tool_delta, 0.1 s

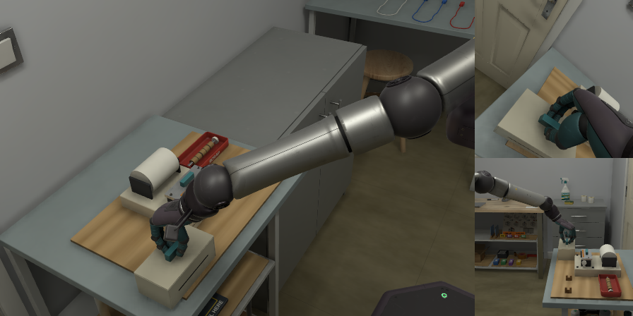R -171 802 719, 0 100 0, -86 0 51, 14, tips 15 31 124, 24 61 125, 6 59 126, -10 40 66, -21 39 59. Camera 1732, -3 62 78, 100 5 0

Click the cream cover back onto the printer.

R500500501500500500495t500504500i500495500m500501499r500500500l500500499
